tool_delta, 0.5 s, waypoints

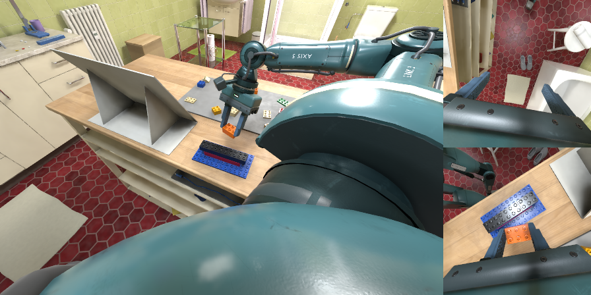R 28 363 392, -26 93 -27, -72 0 69, 47. L -592 145 134, 0 100 0, -46 0 -89, 110. Base. Head -48 49. Camera 462, 0 76 65, 100 0 0

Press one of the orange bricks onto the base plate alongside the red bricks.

R567462550514500465491 L500500500 B500500500
